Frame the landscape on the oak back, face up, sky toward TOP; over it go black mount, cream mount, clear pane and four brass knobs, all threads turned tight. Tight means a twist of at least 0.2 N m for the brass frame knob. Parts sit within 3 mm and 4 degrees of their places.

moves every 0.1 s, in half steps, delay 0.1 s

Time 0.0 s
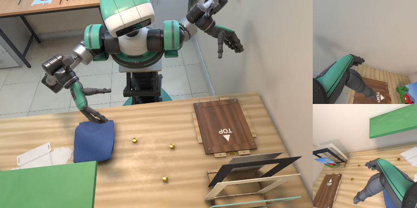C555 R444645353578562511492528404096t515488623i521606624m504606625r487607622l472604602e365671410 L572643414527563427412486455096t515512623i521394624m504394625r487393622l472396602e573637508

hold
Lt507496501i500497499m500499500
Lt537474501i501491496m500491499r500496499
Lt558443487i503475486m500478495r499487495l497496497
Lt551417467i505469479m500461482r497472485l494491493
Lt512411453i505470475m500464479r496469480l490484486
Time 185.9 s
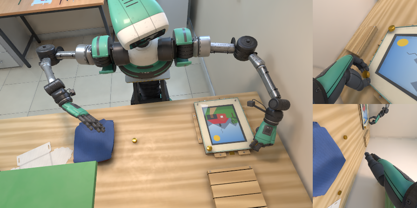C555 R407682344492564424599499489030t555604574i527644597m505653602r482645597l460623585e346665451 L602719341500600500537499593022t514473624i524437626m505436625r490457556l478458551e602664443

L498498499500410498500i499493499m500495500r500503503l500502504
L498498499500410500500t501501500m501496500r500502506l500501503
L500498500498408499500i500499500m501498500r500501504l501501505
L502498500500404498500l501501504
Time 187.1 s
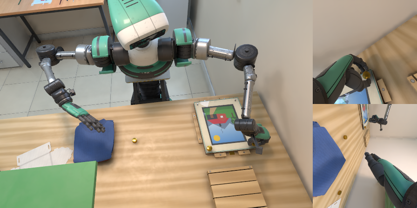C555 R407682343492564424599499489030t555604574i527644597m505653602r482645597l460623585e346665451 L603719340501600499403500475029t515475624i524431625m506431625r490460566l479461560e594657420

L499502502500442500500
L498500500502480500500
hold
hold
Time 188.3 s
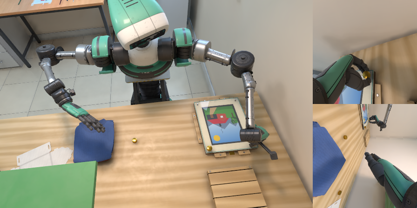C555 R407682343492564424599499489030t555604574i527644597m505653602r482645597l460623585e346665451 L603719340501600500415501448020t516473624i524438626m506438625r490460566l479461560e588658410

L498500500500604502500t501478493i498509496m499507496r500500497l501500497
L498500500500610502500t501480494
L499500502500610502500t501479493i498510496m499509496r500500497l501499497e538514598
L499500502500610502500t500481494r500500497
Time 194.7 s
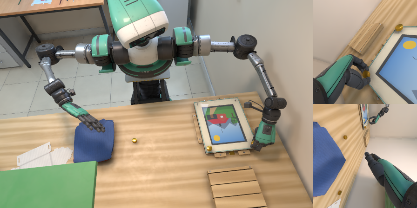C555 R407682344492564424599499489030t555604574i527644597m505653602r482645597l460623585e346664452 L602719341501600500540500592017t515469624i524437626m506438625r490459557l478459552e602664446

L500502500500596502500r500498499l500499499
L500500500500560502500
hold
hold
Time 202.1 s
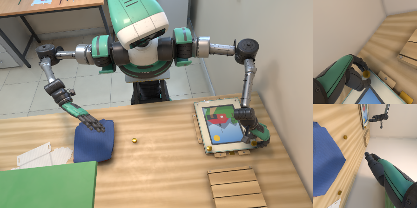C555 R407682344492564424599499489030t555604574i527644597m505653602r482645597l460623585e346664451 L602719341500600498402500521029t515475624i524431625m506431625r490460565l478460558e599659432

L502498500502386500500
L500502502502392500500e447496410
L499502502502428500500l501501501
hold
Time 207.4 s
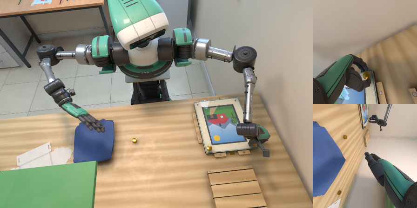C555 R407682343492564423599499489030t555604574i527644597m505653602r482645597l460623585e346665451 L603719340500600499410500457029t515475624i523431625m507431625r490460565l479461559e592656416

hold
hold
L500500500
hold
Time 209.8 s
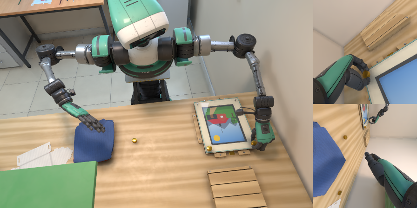C555 R407682343492564424599499489030t555604574i527644597m505653602r482645597l460623585e346664452 L602719341501600500497500600017t514470624i524438625m506438625r490459558l479460553e603665449

L500502502501590504500
L501502504502594501500t502482494r500499499l500499499e495482439
L501502504502602501500
L500502502502588501500
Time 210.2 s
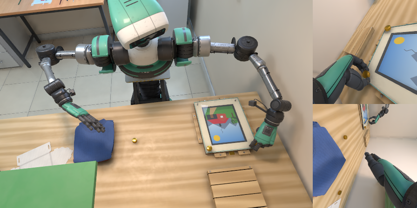C555 R407682343492564424599499489030t555604574i527644597m505653602r482645597l460623585e346664452 L602720341501600499559500580017t514470624i524438625m506438625r490458557l478458551e602663442

L498502500500550502500
hold
hold
hold
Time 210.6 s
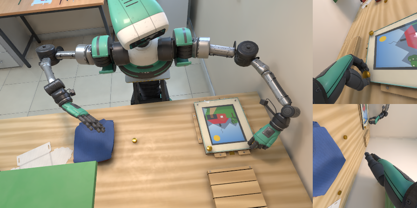C555 R407682343492564424599499489030t555604574i527644597m505653602r482645597l460623585e346664451 L602720340501600498582501558017t515471624i524439625m506439625r490458556l478458551e599661431

Lt501489497i499507498m500505498r500499500
L501502504502490501500t500499500i500501500m500501500r500499500
L501500504502454500500t500501500i500499500m500499500r500501500
L501500506502416500500t500501500i500498500m500498500r500501500
L499500504500402500500t501501500i500497500m500498500
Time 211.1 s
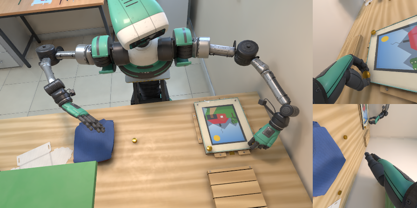C555 R407682343492564424599499489030t555604574i527644597m505653602r482645597l460623585e346664451 L602720340501600499573500568020t514473624i524438625m506438625r490458556l478458551e600662435

L499498502500404500500t500503500i500497500m500499499
L500500500500408500500t500503500i500496500m500499499
L500500500500408500500t500502500
L500498500498408500500
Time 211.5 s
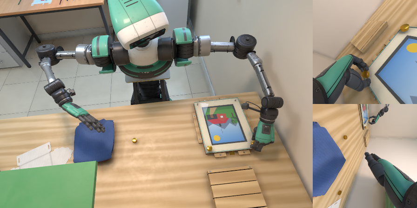C555 R407682343492564424599499489030t555604574i527644597m505653602r482645597l460623585e346664451 L602719341501600500515499599026t514475624i524435625m506433625r490458556l478458551e603665448

L500498498498408499500m500501499
L501498498500404498500
Re502500500 L501498498500396498500e495474446
L501496498500390498500m499502500
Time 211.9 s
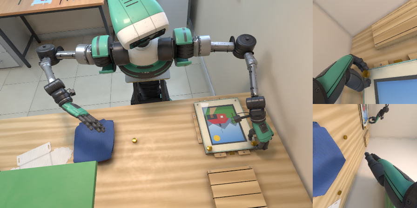C555 R407682343492564424599499489030t555604574i527644597m505653602r482645597l460623585e346664451 L602719341500600500450500587028t514475624i524432625m506433624r490458556l478458551e603665447

L501494498499388496500i500499500m500499501r500500502l500501501e482460408
L502500500501388498500m500498501r500500504l500502504
L503496497501388498500
L500498500500386500500r500500504e454480396
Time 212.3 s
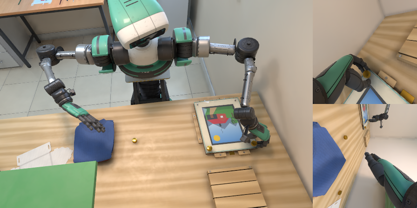C555 R407682344492564424599499489030t555604574i527644597m505653602r482645597l460623585e346665451 L603719341500600499403500525028t514475624i524432625m506433625r490459558l478459552e599658430

L498502500500386500500m500499500r500500503l501502503
L498502500502400500500r500499503l501502503
L498502500502442500500r500500502l501501503
Lr500500502
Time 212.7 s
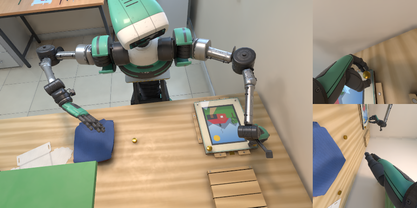C555 R407682343492564424599499489030t555604574i527644597m505653602r482645597l460623585e346665451 L603720341500600499414500449029t514475624i524432625m506432625r490458562l478462556e589656411

L500498502500498500500l500500501
Lr500501502l500500501
Lt501497500i499504500m500503500r500501502l500499502
Lt501496500i499505500m500504500
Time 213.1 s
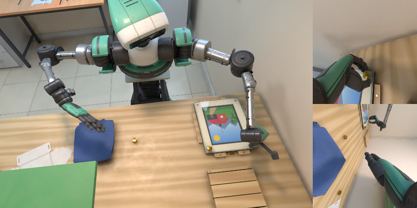C555 R407682344492564424599499489030t555604574i527644597m505653602r482645597l460623585e346665451 L603720341500600500419500442029t514475624i524432625m506431625r490459564l479462558e588657410

L500500500500502500500i500505500m500504500
Lt500497500i500505500m500505500
L500500502500502500500t500502500i500503500m500504500
L500500500500502500500i500500499m500505500
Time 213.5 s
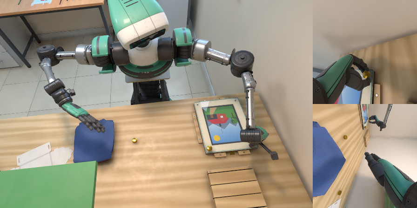C555 R407682343492564424599499489030t555604574i527644597m505653602r482645597l460623585e346665451 L603720341500600500418500443021t515472624i524436626m506436625r490459566l479461560e588657410

L500500500500514500500i500500499m500505500
L500500500500552500500t500498500i500503500m500501500
L500500500500588502500t501488498i499507499m500504498r500500498l500500498e541494568
Re500496502 L498500500500606502500t502480495i498511497m500507496r500500497l501500497
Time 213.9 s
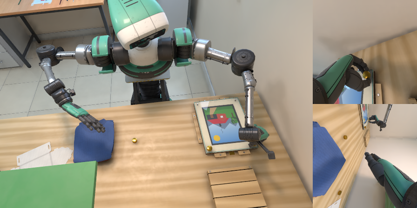C555 R407682343492564424599499489030t555604574i527644597m505653602r482645597l460623585e346665451 L603720341501600500410500457021t515474624i524437625m506439626r490459566l479461560e590657413

L498500500502610501500t502478493i498512496m500510495
L498500500500612502500r500500497l501499497
L496502501500612502500r500500497
L496502501500612502500t501481494i498513496l500500498
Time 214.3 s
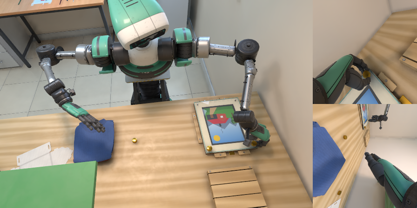C555 R407682343492564424599499489030t555604574i527644597m505653602r482645597l460623585e346665451 L603720341500600500403500524016t516470624i524438626m506440625r490459563l479461557e599658432

L496502501500610502500r500500497l500500498
L497502503500604502500
L497504505500596502500r500499497l500499498
L497504505501592504500
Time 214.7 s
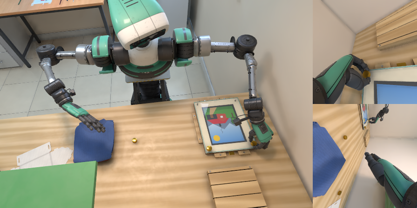C555 R407682343492564424599499489030t555604574i527644597m505653602r482645597l460623585e346665451 L602719341501600500457501590016t516470624i525438626m506439625r490460559l479460554e603665448

L499504504503590503500t501482494r499499498l500499498
L499504504503588503500
L499504504502588501500
L499504506502594501500t502482494r500499499l500499499
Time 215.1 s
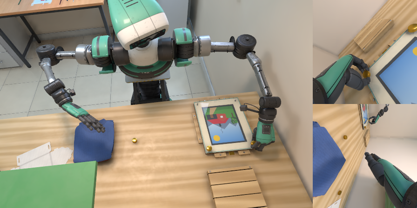C555 R407682343492564424599499489030t555604574i527644597m505653602r482645597l460623585e346665451 L602719340501600499521500598016t515470624i525438626m506439625r490459557l478459552e603665448

L501504506502602501500e487480415
L499502504503590503500
L499502504502550501500
L499502504502516501500
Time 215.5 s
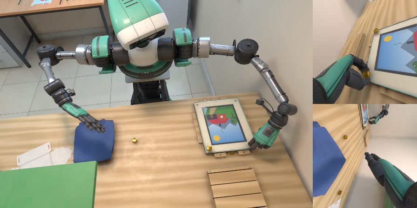C555 R407682343492564424599499489030t555604574i527644597m505653602r482645597l460623585e346665451 L602720340501600498577501563016t515470624i525439626m506439625r490458556l478458551e600661433

hold
hold
Lt501489497i498507498m500506498
L501502504504490499500t500499500i500501500m500501500
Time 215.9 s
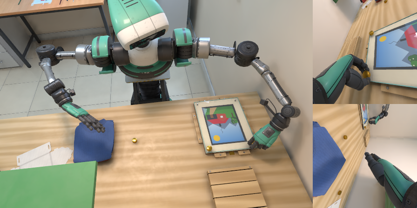C555 R407682343492564424599499489030t555604574i527644597m505653602r482645597l460623585e346665451 L602720340500600498582501558016t515470624i525439626m506439625r490458556l478458551e599661431

L501502504504454499500t500501500i500499500m500499500
L501502504502416500500t500501500i500498500m500498500
L501500504500400502500t501502500i500497500
L500500502500402502500t501503500i500497500m500499499
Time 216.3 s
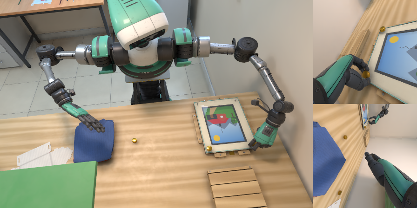C555 R407682344492564424599499489030t555604574i527644597m505653602r482645597l460623585e346665451 L602719341501600500553500585021t514472624i525437626m506435626r490458556l478458551e601663439

L500500500500408500500t501504500i499493500m500496499r500501502l500501501
L500500500500410500500t500502500i499494500m500496499r500501504l501502505
L500498500500410498500m500496499l500502503
L500498500500408498500i499499499m500499500r500501506l501502505
